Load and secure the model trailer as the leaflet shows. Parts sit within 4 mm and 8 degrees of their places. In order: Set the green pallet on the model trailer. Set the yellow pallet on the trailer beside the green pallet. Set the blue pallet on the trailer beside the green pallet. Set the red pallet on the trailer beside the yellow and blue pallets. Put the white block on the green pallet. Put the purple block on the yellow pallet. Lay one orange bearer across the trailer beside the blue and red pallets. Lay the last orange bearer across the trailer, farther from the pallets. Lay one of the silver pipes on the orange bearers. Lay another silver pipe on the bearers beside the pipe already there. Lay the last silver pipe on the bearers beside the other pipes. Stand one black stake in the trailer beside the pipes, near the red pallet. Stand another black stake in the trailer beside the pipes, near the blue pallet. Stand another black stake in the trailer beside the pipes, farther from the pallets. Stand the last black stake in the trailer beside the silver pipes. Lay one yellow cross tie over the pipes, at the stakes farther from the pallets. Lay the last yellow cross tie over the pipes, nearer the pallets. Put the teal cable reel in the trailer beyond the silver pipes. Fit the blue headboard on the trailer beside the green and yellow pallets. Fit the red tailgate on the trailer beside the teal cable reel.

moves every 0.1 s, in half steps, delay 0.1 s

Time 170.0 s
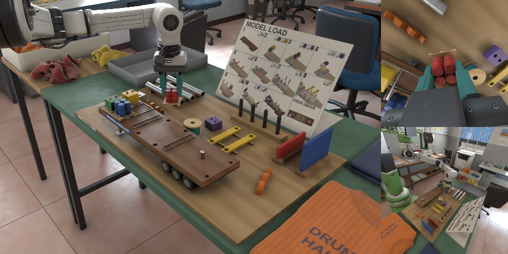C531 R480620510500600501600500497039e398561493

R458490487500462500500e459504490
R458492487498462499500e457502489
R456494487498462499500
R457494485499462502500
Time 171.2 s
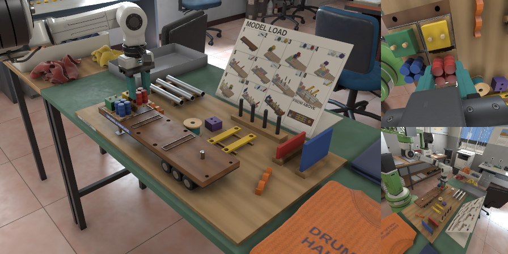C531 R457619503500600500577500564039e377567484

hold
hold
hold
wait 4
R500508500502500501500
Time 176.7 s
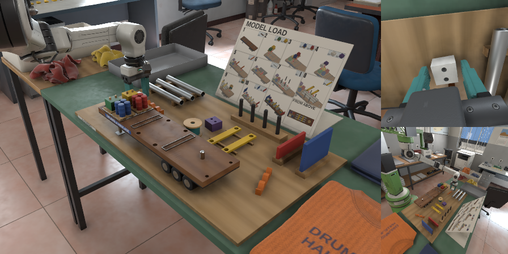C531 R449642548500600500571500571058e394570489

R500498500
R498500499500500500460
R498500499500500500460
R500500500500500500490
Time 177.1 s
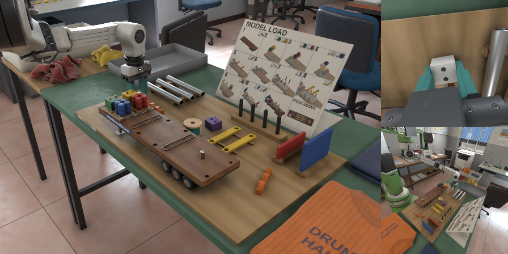C531 R449642548500600500571500571039e394570489

R500496500500500500490
R500482500500500500490e496486505
R500466500500502500500e491478507
R499458497500514500500
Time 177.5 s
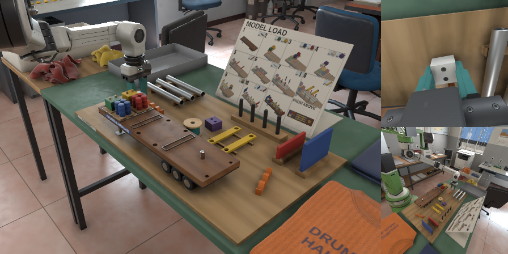C531 R449640549500600500571500571039e392567490

R499456493500526500500
R496454488500534500500
R495454481500538500500
R493458475500540500500
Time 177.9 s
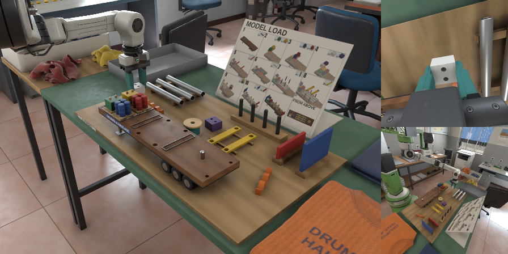C531 R449631547500600500583499555039e388563490

R490460470500538500500
R490464466497538501500e469478496
R491466464497538501500
R490468461500540500500
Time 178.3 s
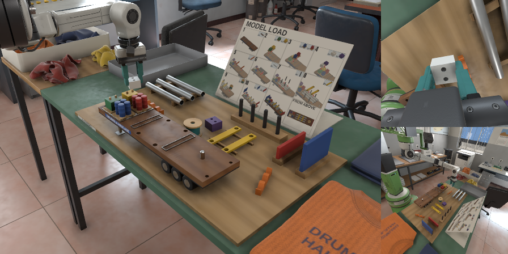C531 R447622540500600500596500529039e381559489

R488472459500540500500
R487472458500538500500
R487474458498538499500
R487478458498538499500
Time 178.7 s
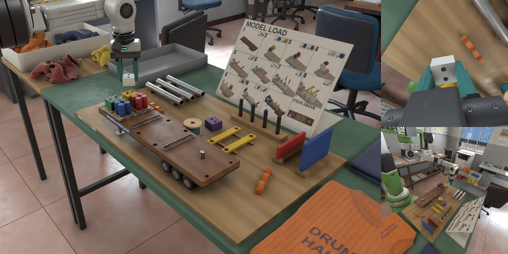C531 R444616531500600501600500500039e374558486

R487480456500538500500e473482491
R488480454499540502500e470484488
R487480456500540500500e471488486
R487482456500538500500e473490487
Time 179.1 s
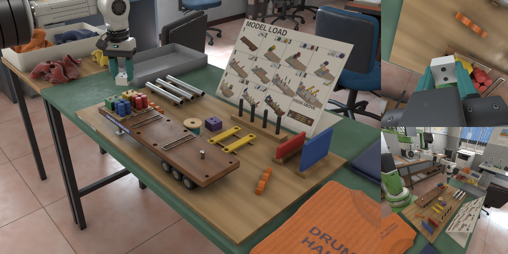C531 R442612522500600500596500471039e368555483

R486484454500538500500e473488487
R487486452497538501500
R486488454497538501500
R487494458500536500500
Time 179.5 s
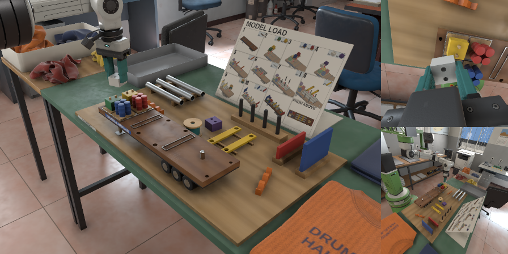C531 R439609512500600500584500445039e362553481

R489502463500532500500
R492510471500526500500
R496516479500520500500
R498516488500516500500
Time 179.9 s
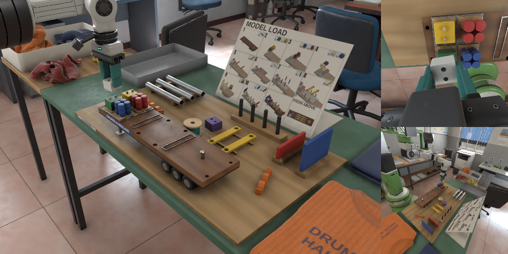C531 R437610505500600500570500428039e359554478

R500514496500512500500
R498508499500508500500
R500502500
hold
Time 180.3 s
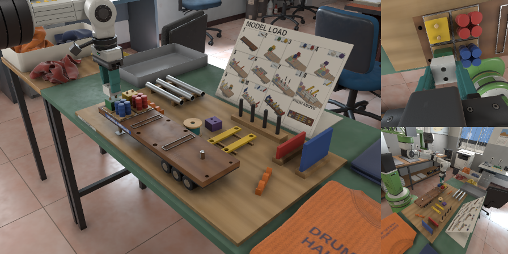C531 R436613504500600500564500423039e358555477

hold
hold
R498506499
R498514499
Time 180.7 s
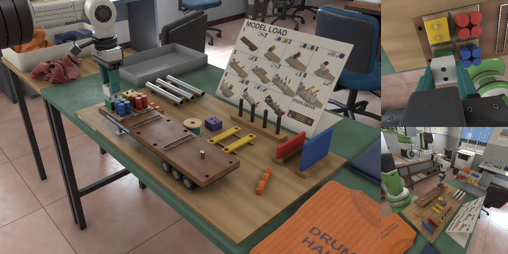C531 R437613504500600500564500423039e358555477

R498516499
R501514498
R501514498
R500514500
